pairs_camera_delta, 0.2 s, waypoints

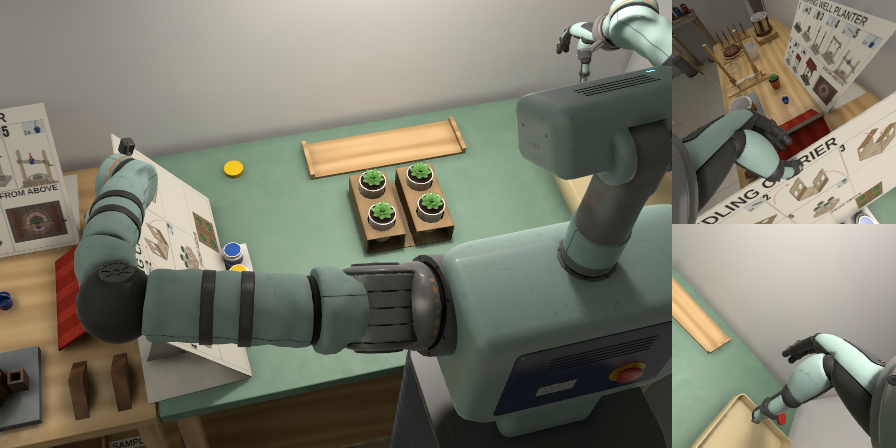R 447 -303 1498, -1 58 81, -29 -78 56, 77, tips 13 -6 105, 18 84 106, 3 84 105. L -359 -4 1332, 20 15 97, 91 -40 -13, 24, tips 12 -21 104, 18 -58 105, 3 -58 105. Base. Camera 1363, 1 -59 -81

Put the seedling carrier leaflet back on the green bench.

R: position x=-1 y=+0 z=+0 rotation rx=-0.4 ry=-0.2 rz=+0.2 grip=+1 thumb thumb_x=+0 thumb_y=+0 thumb_z=+0 index index_x=+0 index_y=-1 index_z=+0 middle middle_x=+0 middle_y=+1 middle_z=+0 | L: position x=+9 y=+7 z=+15 rotation rx=+0.0 ry=-0.3 rz=-0.3 grip=-7 thumb thumb_x=+0 thumb_y=-4 thumb_z=+0 index index_x=+0 index_y=+4 index_z=+0 middle middle_x=+0 middle_y=+4 middle_z=+0 | base forward=+0 left=+0 turn_left=+0.0
